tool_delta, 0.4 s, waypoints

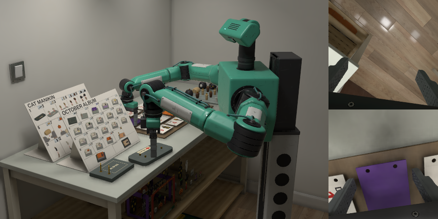R -204 838 2277, -1 100 0, -86 -1 51, 91. L -39 624 1432, 0 100 0, 2 0 -100, 110. Base. Camera 876, 0 32 95, 100 0 0

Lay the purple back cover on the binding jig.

R500500507500500500500 L500500500 B500500500
